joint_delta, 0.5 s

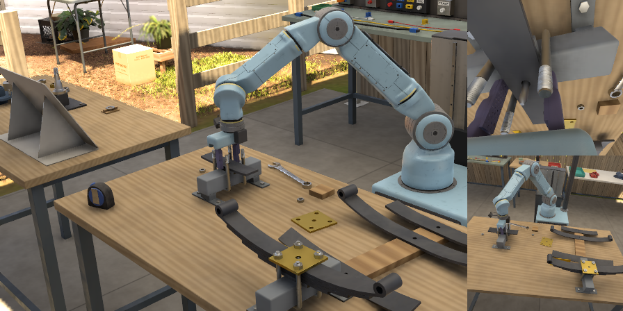R joints 39 36 8 88 -22 65 -138, 528 -308 88, 1 1 -100, -100 0 -1, 47. Torso joints 475. Camera 1645 1115 824, -57 -73 -37, -77 64 -7

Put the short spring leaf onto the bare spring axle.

R504480502492492533485505
